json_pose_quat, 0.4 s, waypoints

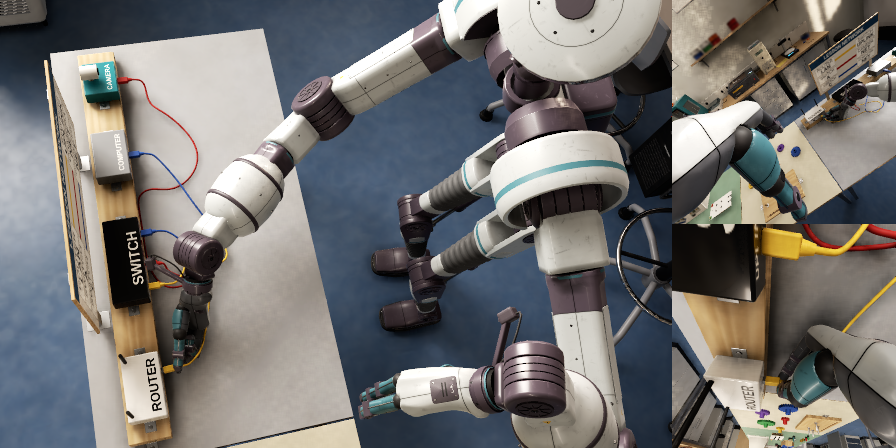R 759 348 52, 29 96 -5, -21 1 -98, 0, tips 20 48 152, 25 70 155, 8 54 89. L 372 535 527, 0 0 -100, -100 0 0, 119, tips 21 14 152, 30 -130 154, 6 -130 154. Base. Camera 662 674 1711, -16 -35 -92, -98 13 12
{"right": {"position": [0.759, 0.348, 0.052], "rotation": [0.689, -0.702, 0.179, -0.031], "gripper": 0.000, "thumb": [0.020, 0.048, 0.152], "index": [0.025, 0.070, 0.155], "middle": [0.008, 0.054, 0.089]}, "left": {"position": [0.372, 0.535, 0.527], "rotation": [0.000, 0.707, -0.707, 0.002], "gripper": 0.119, "thumb": [0.021, 0.014, 0.152], "index": [0.030, -0.130, 0.154], "middle": [0.006, -0.130, 0.154]}, "base": [0.000, 0.000, 0.000]}

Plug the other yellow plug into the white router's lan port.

{"right": {"position": [0.770, 0.349, 0.054], "rotation": [0.690, -0.701, 0.177, -0.035], "thumb": [0.025, 0.079, 0.139], "index": [0.031, 0.035, 0.138], "middle": [0.008, 0.054, 0.083]}}
